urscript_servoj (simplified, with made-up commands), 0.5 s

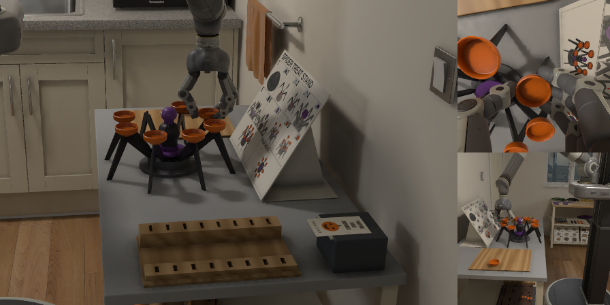R joints -19 53 -17 98 17 35 -10, 628 56 136, 3 -1 -100, 97 -22 4, 50, tips 0 -38 175, 30 15 177, 0 35 178, -30 20 177. Torso joints 918. Base. Camera 263 -1825 781, 20 91 -37, 98 -21 3
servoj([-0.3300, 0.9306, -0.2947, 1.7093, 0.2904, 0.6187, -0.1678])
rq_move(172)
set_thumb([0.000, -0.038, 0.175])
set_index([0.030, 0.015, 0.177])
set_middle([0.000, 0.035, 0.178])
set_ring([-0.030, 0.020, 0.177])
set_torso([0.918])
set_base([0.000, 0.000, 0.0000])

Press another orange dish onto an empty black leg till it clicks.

servoj([-0.3270, 0.9334, -0.2911, 1.7099, 0.2941, 0.6103, -0.1681])
rq_move(160)
set_thumb([0.000, -0.042, 0.175])
set_index([0.030, 0.019, 0.178])
set_middle([0.000, 0.039, 0.178])
set_ring([-0.030, 0.024, 0.178])
set_base([0.000, 0.000, -0.0002])
